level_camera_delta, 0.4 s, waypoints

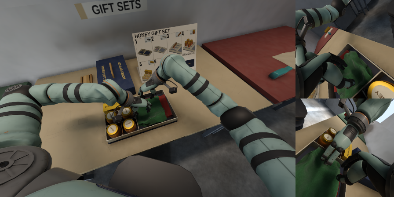R -16 404 292, 0 100 0, -100 0 -3, 22, tips 13 22 104, 18 57 105, 4 56 105. L -43 429 225, 0 100 0, -95 0 -30, 40, tips 13 -13 105, 18 -66 105, 3 -66 105. Base. Camera 511, -3 82 58, 100 4 0

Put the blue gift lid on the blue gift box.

R557494488500535500499t500500500i500500500m500500500 L500480500500500500501t500501500i500500500m500500500 B500500500
